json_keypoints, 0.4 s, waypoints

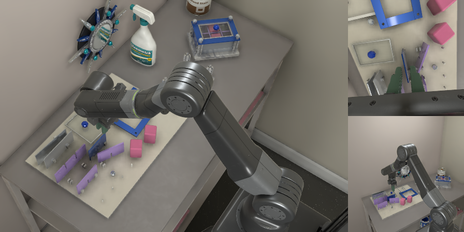R 648 59 141, 0 0 -100, -100 9 0, 15. Base. Camera 78 642 1445, 26 -49 -83, -82 -57 8
{"arm": {"points": [648.2, 59.2, 261.0, 665.6, 57.5, 141.0, 630.5, 60.6, 141.0]}, "base": [0.0, 0.0, 0.000]}

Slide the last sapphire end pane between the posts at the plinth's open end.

{"arm": {"points": [655.4, 85.0, 224.3, 672.7, 86.0, 104.3, 637.5, 85.3, 104.3]}}
